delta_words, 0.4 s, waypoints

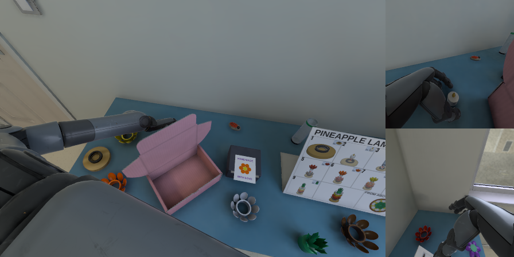R 745 335 137, 22 85 47, 91 0 -42, 96, tips 17 -13 122, 29 106 123, 6 107 125, -18 107 121. L -65 680 427, 54 76 -37, -44 -12 -89, 32, tips 17 -13 124, 27 -80 125, 6 -44 75, -13 -40 67. Base. Head 25 55. Camera 697, 0 82 57, 100 0 0

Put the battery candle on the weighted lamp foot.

R right 0 tipaway 0t500500500i500500500m500500500r500500500 L right 0 close 13t500489500i499510500m500501500r500500501 B500500500 E502500
